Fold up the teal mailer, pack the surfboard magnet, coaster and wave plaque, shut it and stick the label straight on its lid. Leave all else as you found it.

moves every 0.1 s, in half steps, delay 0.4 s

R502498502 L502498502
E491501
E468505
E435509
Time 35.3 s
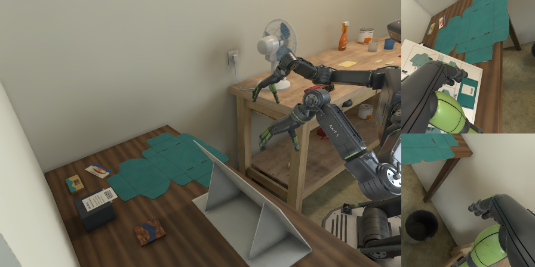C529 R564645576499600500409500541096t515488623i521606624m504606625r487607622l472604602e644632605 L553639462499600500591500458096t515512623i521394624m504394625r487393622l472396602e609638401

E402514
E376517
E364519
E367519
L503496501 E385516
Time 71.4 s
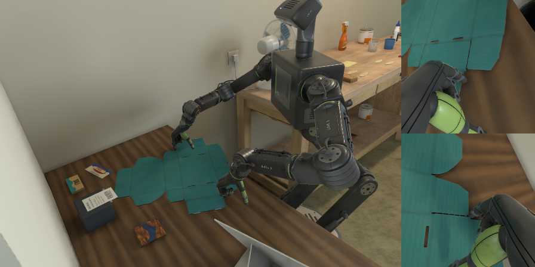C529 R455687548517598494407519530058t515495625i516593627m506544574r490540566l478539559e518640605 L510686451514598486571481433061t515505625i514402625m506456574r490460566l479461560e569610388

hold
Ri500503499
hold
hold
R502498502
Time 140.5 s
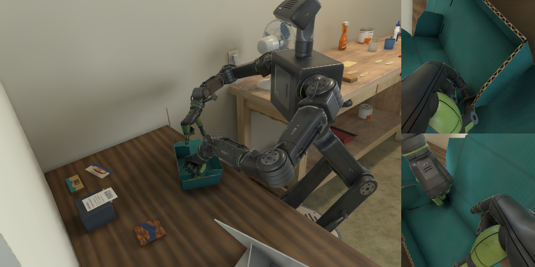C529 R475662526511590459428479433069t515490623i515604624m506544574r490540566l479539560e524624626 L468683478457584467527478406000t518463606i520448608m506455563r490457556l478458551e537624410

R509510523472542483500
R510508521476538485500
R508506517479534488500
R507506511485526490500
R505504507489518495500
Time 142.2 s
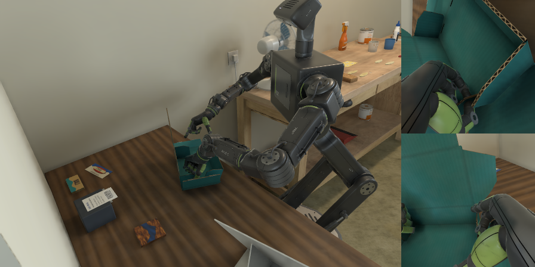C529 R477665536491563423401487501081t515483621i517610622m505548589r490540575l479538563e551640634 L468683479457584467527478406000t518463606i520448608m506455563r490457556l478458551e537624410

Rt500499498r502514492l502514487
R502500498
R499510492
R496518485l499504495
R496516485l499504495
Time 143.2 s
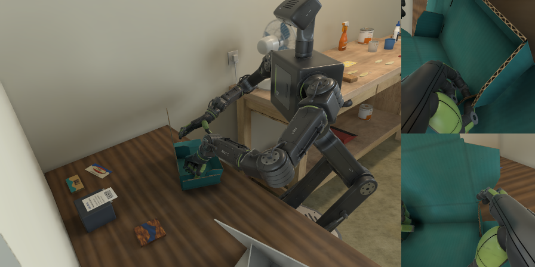C529 R476669533491563423401487501096t515464606i521630607m504630608r488631604l470624585e551644631 L468683479457584467527478406000t518463606i520448608m506455563r490457556l478458551e537624410

R503516492500498500500
R504530484500496500500
R505526478
R505512476
R502508484
R499510492
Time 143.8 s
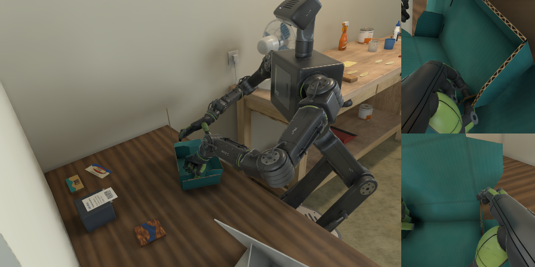C529 R476672532492563423401487500096t515464606i521630607m504630608r488631604l470624584e551644630 L468683479457584467527478406000t518463606i520448608m506455563r490457556l478458551e537624410

hold
R500504500
hold
Rt498501501
hold
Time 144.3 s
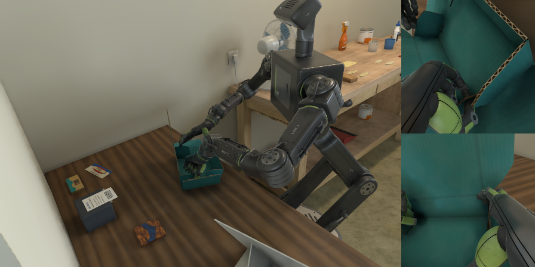C529 R476675528493563423401487499096t516463606i521630607m504630608r488631604l470624584e550649627 L468683479456584467527478406000t518463606i520448608m506455563r490457556l478458551e537624410

Rt497501501
R496504498
R493508495
R494510497t496501501
R496510498t495501501
Rt493501501
hold
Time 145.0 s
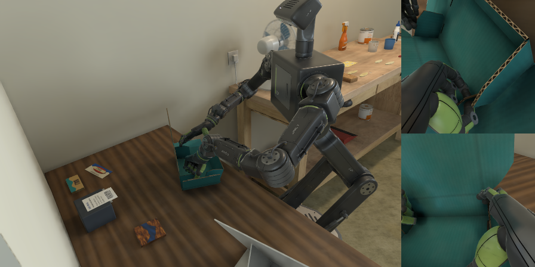C529 R476675528493563422401488498096t517463606i521630607m504630608r488631604l470624584e549649626 L468683479456584467527478406000t518463606i520448608m506455563r490457556l478458551e537624410

R498508498t491502501m499500500
Rt491502500 Lt501483488i502514492
Rt491502500
Rt491502501
R498508498t494506505i500493506m499494505r500494505l502495506
R494506499t497513511i500488510m500488510r500488510
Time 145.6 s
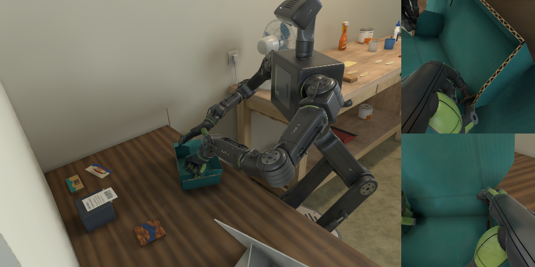C529 R475676528494563422401488498096t517463605i521630607m504630608r488631604l470624584e549648626 L468683479456584467527478406000t518463606i519448608m506455563r490457556l478458551e537624410

R490504503t498514511i500494503m500497501r500493505
R489504505t498524514i500489505m500494502r500494504l501497503
R492506503t498537515i499483506m499491502r500496503l501496504
R492506503t496531511i500486505m499492503 L502502498
R492506503t494518506i500494502m499496501
Rt494505501i500501500m499499501r500496502l500497502
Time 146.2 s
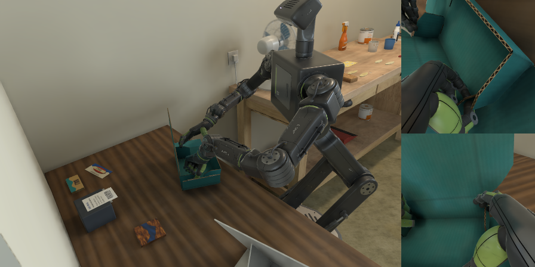C529 R474675528494563422401488498096t520469612i521620614m505623614r487623611l471619590e548648626 L469683479457584467527478406000t518463606i519448608m506455563r490457556l478458551e537625410

R496504500t496505501i500500501m499498502r500495503l500497502
R498504500t497508501i500497502m499496503r501494504l500497503
R500504502t498512501i500495503m499495503r501494504l500497503
Rt498508501m499495503r501493504l500495504
R500504502t497500500i500501501m498497503r500493504
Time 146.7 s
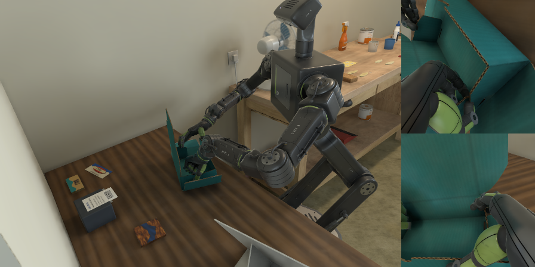C529 R472675529493563423401487498096t519495624i521608619m505616616r487620614l472614595e547647627 L469683478457584467527478406000t518463606i519448608m506455563r490457556l478458551e537625410

Rt497502501i500498503m498492505r500486505l500492505
Rt497500501i500499503m498494505
Rt498497500i500499501l500495503 Lt500487492i502511494
R504508498t498497500 Lt500495497i501504498
Rt499497500i500501500m497498501r502493502 Lt500501500i500499500
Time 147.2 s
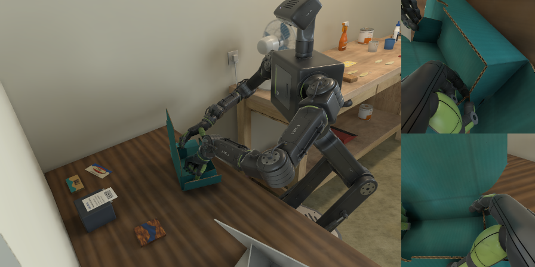C529 R472675529492563423401486499096t518495623i521604622m506612620r487615618l472608600e548648626 L469684478457584467527478406000t518463606i519448608m506455563r490457556l478458551e537625410

Rt499498500l500499501 Lt500503500i499497500
R504508498r502492502 Lt500505501i499495500
Lt499508500i498489500m500500502r500501502l501502503
R504510496t500501500 Lt499506501m500501507r500502506l500501503
Lt499500500i499495500m500501506r500501505l500501504
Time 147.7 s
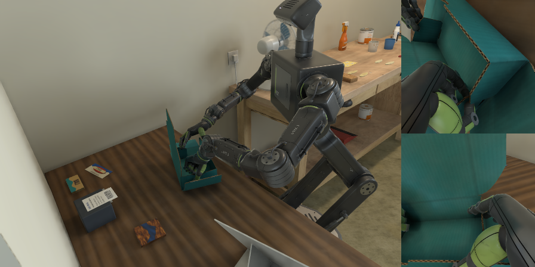C529 R472675529491563423401485499096t516489623i520601626m507609624r486609620l472602603e548648626 L469684478457584467527477406000t518465606i519448608m506455563r490457556l478458551e537625410

Lm500500506l500501502
Rt499503501i501499500m497495501r501489501l500497501 Lm500500505r500500502l501502504
L500490500m500500502r500500502l501501504
R506510499l500498501 L500450500m500500502r500500502
Ri500503499m496496501r502492502 L502408498m500500502r500500502
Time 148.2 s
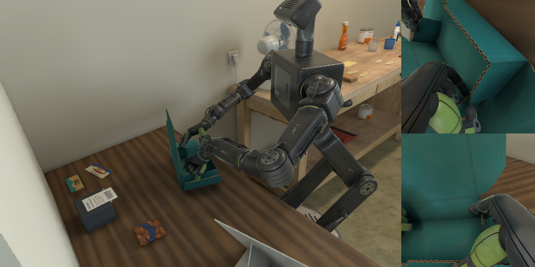C529 R472676529491563423401484499096t516488623i520603625m507609624r486608620l472601604e548648626 L469684479457584467527477407009t517471607i518437608m506456569r490459561l478459555e536625411

L503388492502500498500
R506510497 L506394485509500493500
L517428456522504482500r500501501
L529462425535506474500i500500499
L531482409544506471500r500501501
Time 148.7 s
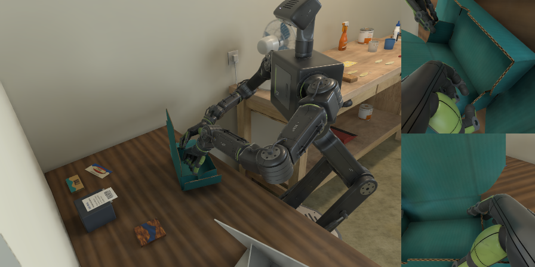C529 R471676529491563423401484499096t516490624i521599626m508607625r485605620l472598605e548648626 L469671478457584467527477406007t517469607i518437608m507456573r490459564l479461559e536620409

L531488407544506469500
Rt500501500 L531490407544506469500
L532492415544508471500e545504479
L526494435535506478500
L517492456524504485500
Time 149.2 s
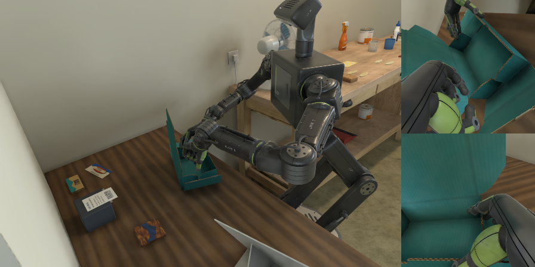C529 R472676529490563423401484499096t515490624i521599626m508607625r485606620l472598606e548648626 L476657463474596494520499402007t517469607i518437608m507456574r490460566l479461559e547612398

R506512499 L509496477511502491500
hold
L502498502
L502498502500500500500
hold
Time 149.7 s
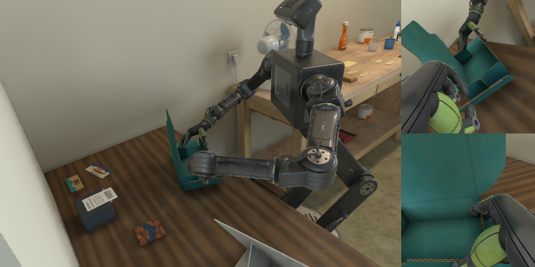C529 R471676529490563423401484499096t516490623i521599626m508606625r485605620l472598606e549648626 L483655446495597525517526405007t517469607i518437608m507456574r490460566l479461559e558614392

Li500500501
Lt501503504i499497505m499500504r500500501
Lt501514514i497483515m499499520r500502512l501502506
Lt500528517i499468516m498478542r498488541l501500526
Lt500536512i502465509m497445545r497459553l497477546
Lt499529503i505477501m498447529r497435540l491443539
Lt497516499i505492500m500464509r500452517l492441518
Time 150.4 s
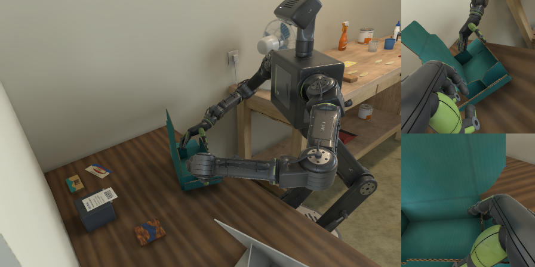C529 R471676529490563423401484499096t516490623i521600626m508606625r485605620l472598606e549648626 L483655446495597525517526405008t517470607i518436609m506456575r490460566l479461559e558614392

Li503496499m501482500r501470500l496458497
Li501498500r500488498l501485494
Ll501493496
Lt500501500i500499500
hold
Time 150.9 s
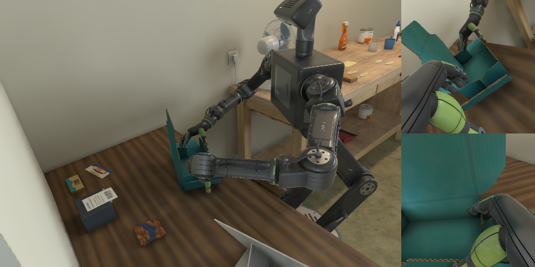C529 R471676529490563423401484499096t516490623i521600626m508606625r485605620l472598606e549648626 L483655446495597525517526405095t517510624i520397624m503403626r487405624l472413609e558614392

L503500494504500500500t500486501i500509501m500509500r500509500l500510505
L505506474514500502500t500487501i500512501m500512500r500512500
L508518465518500504500t500486501i500514501m500512500r500511500l500511504
L507536475514500502500i500512500m500512500r500511500l500510501
L503542488508500501500t500488500i500512500m500512500r500511500l499504500
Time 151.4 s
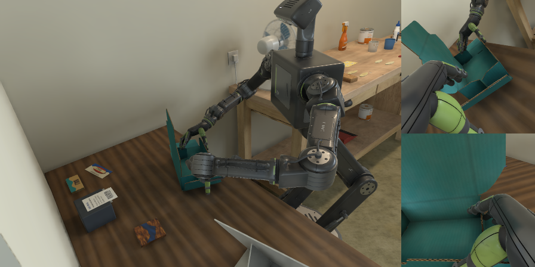C529 R471676529490563423401484499096t516490623i521600626m508606625r485605620l472598606e549648626 L483655446495597525517526405096t515513623i521394624m504394625r487393622l473398604e558614392

L502534496t500497499i500510500m500512500r500511500
L502520498t500500498i500504500m500505500r500504500l499501499
L502508498m500501500r500505500l500502500
Lt500488499i500506499m500502499
Lt500496500i500502500m500502500
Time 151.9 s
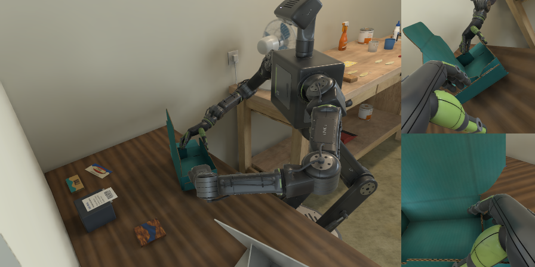C529 R472676529490563423401484499096t516490623i521600626m508606625r485605620l472598606e549648626 L484662441494593536516537408065t515493627i521414626m504412625r487411622l473417610e561618392

Lt500496500
Li500498500
Lt500499500
L502496502
hold
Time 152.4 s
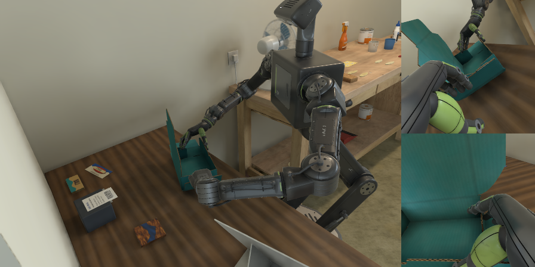C529 R472676529490563423401484499096t516490623i521600626m508606625r485605620l472598606e549648626 L484665440494593536516537409050t515486624i521422625m504419625r487419622l472417609e561619393

hold
Rm498497501
R504510498t499498499i500505498m498500499r502496501l500503498
Rt499491497i500513495m496507496r502506497l500512493
Rt501485492i500519490m498514492r502514494l500516490
Rt501485491i500518489m496512493l500516488
Rt501489491i500511492m494510493r502510495
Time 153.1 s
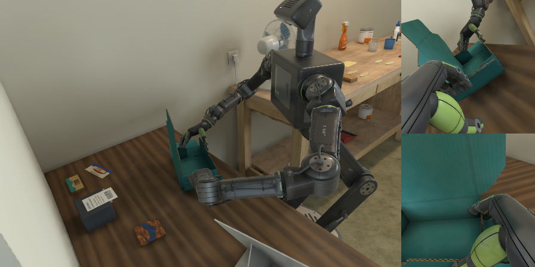C529 R471676529490563423401484499096t516489623i521601626m509607625r486605620l472598605e549648626 L484665441494593536516537408051t515486625i521421625m504420625r487419622l472417609e561619393

Rt498494494i499504496m493506496r502508495l500505496
Rt498495496i499502498l499502498
R500506502t498501500i499493504m494497502r502492506l500494505
Rm495495503r502489508
Rr502489507
